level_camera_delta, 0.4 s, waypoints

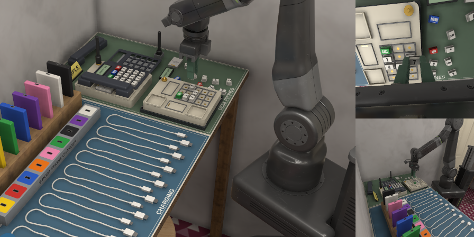R 73 931 1374, -1 100 1, 38 -1 92, 18. Base. Camera 1013, 2 63 78, 100 -3 0

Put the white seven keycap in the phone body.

R518515426499499499497 B501499500
